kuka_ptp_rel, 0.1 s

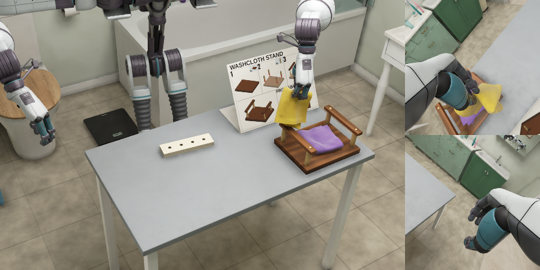R joints 92 93 -78 107 98 -52 -12, 579 -555 1118, 0 1 -100, 92 39 0, 41, tips 21 28 153, 34 89 154, 9 88 154. L joints 73 82 -59 121 76 -73 29, 544 403 1070, -26 5 -96, -95 18 27, 0, tips 16 -46 153, 33 -64 154, 8 -68 154. Torso joints 530. Base. Camera 1981 -495 2221, -72 26 -64, 32 95 2

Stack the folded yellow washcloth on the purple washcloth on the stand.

L: PTP_REL {A1 -0.65, A2 1.29, A3 -0.10, A4 -0.21, A5 -0.31, A6 -0.24, A7 2.83}
L: SET_middle({middle_x -0.2, middle_y 1.1, middle_z -0.2})
